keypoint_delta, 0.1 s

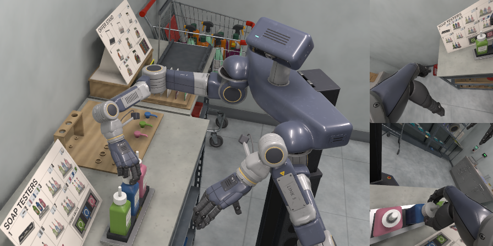R -121 1097 1238, -1 100 1, 64 1 -76, 35, tips 15 22 124, 24 71 125, 6 72 125, -10 40 62, -21 39 56. L 143 905 889, 0 100 0, 96 0 29, 96, tips 15 12 123, 21 -106 124, 4 -106 125, -13 -107 122, -28 -104 102. Base. Camera 1286, 4 57 82, 100 -6 0

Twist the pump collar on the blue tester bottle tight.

R500500501524501495474501501t502515497i499493499m499492498r500500497l501501499 L500500500500500500500500500 B500500500
